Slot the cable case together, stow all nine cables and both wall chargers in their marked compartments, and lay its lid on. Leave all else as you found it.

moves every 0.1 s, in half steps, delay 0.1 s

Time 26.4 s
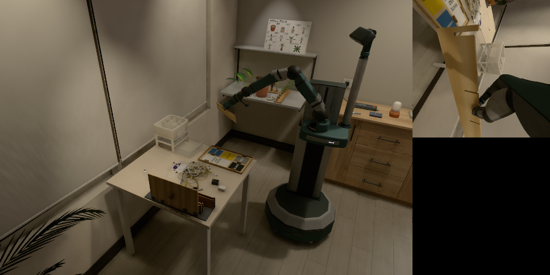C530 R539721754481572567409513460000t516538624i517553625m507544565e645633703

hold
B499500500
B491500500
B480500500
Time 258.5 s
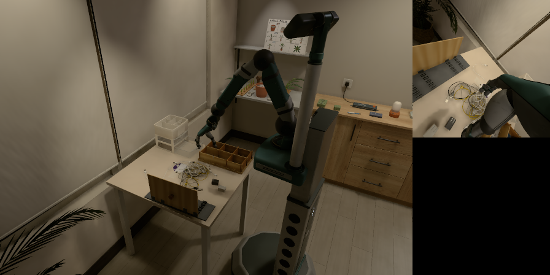C530 R503712596522597492409524534076t515503624i524591626m506596625e564580576

R526602503508500514500t500503500m500495500
R526600503508500514500t500502500i500501500m500499500
R525598505507500511500t500507500i500499500m500501500
R525598505507500511500t500501500i500501500m500499500
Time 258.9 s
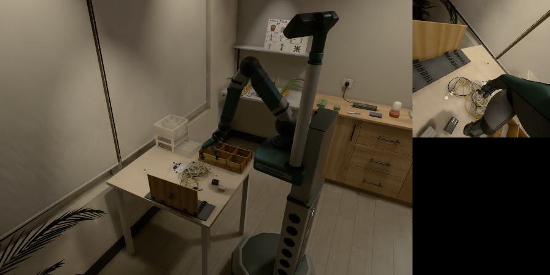C530 R508731596514599497407514534070t515505624i524589626m506591625e553588581

R525596505509500512500t500504500i500498500m500497500
R525596505509500512500t500498500i500499500
R525596505509500512500
R523590504507500511500
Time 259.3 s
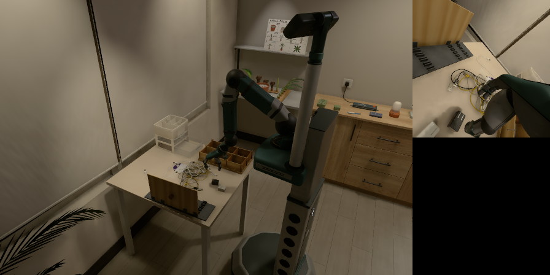C530 R513753598505600503406504535066t515507624i524588626m506588625e535611591

R515556502505500507500
R506522501
hold
hold
